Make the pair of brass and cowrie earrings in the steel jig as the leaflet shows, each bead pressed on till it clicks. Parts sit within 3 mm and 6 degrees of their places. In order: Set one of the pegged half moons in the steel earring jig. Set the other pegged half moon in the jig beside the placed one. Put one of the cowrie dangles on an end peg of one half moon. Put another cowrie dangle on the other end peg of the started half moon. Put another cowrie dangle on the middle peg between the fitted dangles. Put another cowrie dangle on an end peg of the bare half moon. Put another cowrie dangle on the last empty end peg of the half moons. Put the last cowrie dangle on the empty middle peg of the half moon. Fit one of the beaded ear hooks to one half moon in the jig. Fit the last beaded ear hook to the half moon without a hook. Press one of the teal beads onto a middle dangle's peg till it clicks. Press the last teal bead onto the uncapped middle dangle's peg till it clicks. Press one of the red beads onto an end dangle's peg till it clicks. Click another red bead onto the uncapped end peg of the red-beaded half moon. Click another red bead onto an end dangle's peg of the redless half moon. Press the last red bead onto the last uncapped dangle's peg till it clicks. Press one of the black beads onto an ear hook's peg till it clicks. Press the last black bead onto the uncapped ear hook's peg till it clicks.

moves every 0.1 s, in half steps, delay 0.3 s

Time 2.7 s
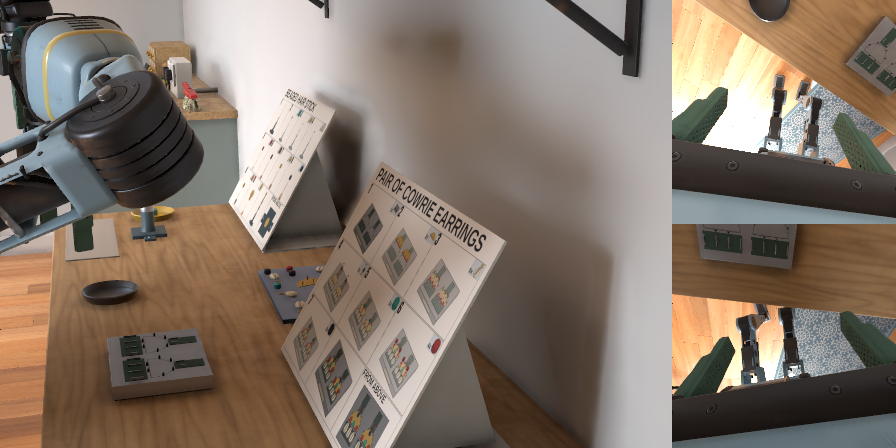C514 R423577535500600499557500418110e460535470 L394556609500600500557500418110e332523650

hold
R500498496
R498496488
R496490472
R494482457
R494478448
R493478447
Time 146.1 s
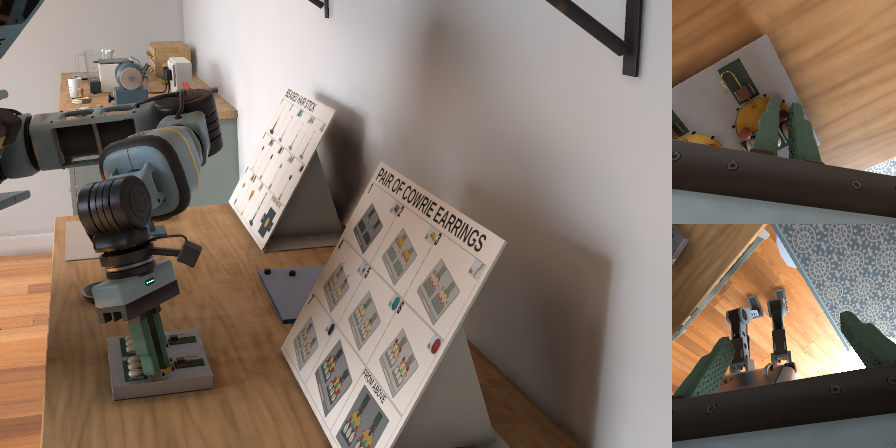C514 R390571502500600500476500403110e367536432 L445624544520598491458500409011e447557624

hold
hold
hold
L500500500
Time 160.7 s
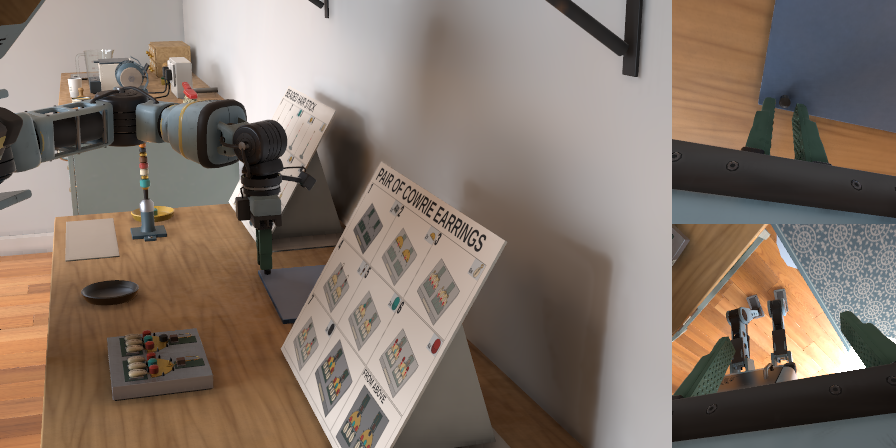C514 R390571502500600500476500403110e367535432 L472625659500600500523500403020e405564698

hold
L500500500501500502480
L500500500
hold
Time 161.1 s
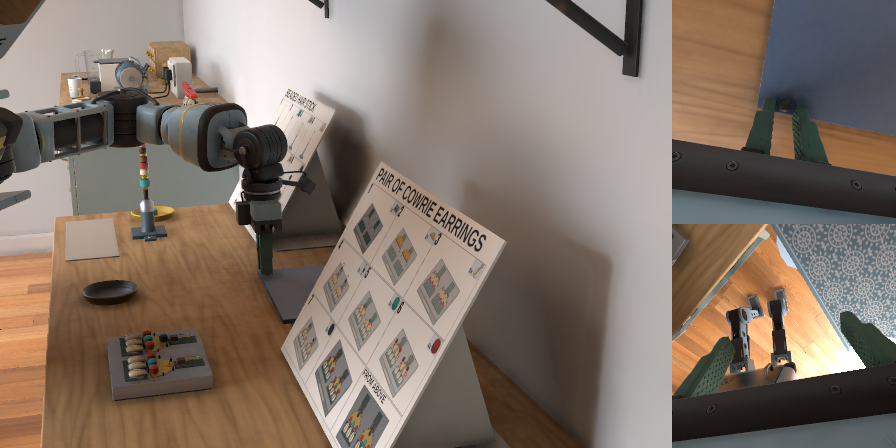C514 R390571502500600500476500403110e367535432 L472627659500600500523500403020e405565698

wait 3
L500492500
L499482498
L498468488
L495456471
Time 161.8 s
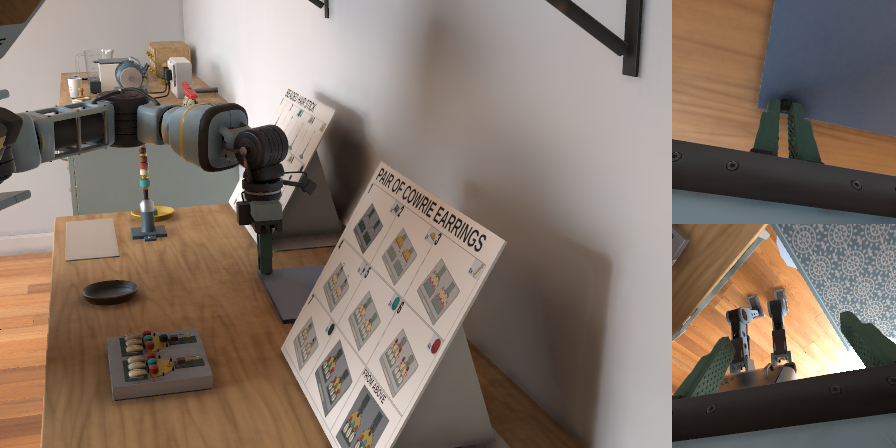C514 R390571502500600500476500403110e367535432 L472627659499600501523501403011e405565698

Re501500502 L488458442e517482490
L479470415e527480482
L476484394e540484473
L474494381e552484461
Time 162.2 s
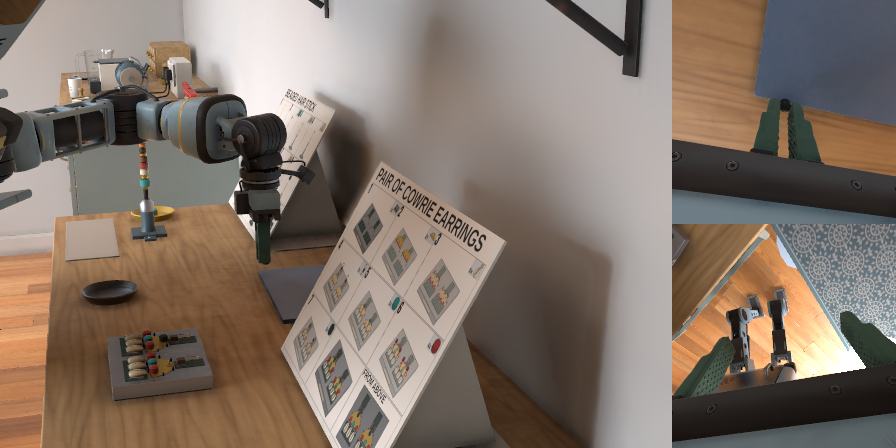C514 R390571502500600500476500403110e367535432 L471621656499600501523501403011e406563698

L472500378500498500500e558486456
L472500378e562484444
L472500378e563480437
L474500377497498499500
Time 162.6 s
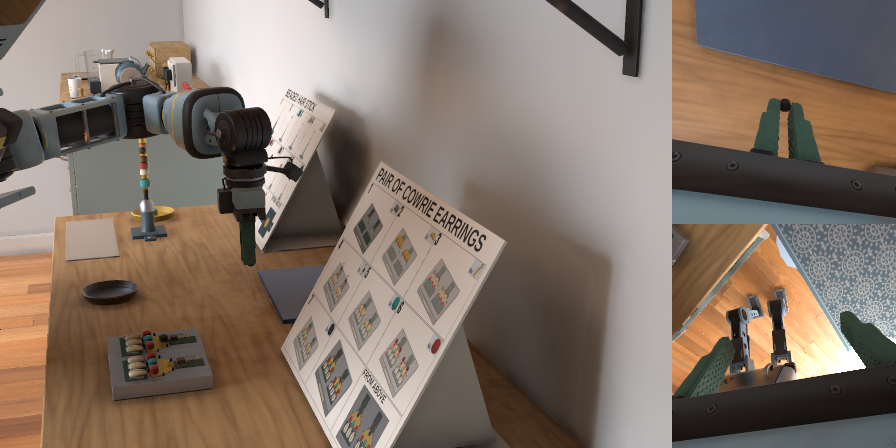C514 R390571502499600500476500403110e367536432 L466616634499600501523501403011e415559692

L474500377
L472500378
L472500378e555488402
L474500377498498501500e548486394
